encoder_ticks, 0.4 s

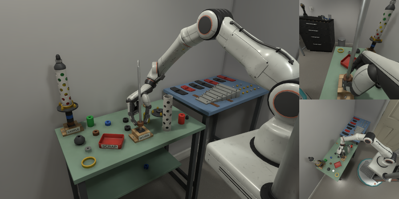R joints -11 55 77 25 79 -110, 581 276 811, -45 5 -89, 15 99 -2, 15, tips 21 40 176, 22 90 178, 9 64 89, -15 61 79, -31 60 72. Torso joints 526. Base. Camera -230 553 1330, 84 -34 -42, -38 -93 0
1919,2678,2922,2330,2952,796,15,21,40,176,22,90,178,9,64,89,-15,61,79,-31,60,72,526,0,0,2048

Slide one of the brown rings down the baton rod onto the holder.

1919,2704,2918,2350,2924,783,1,21,42,176,22,89,177,9,64,89,-15,62,79,-31,60,72,526,0,0,2048
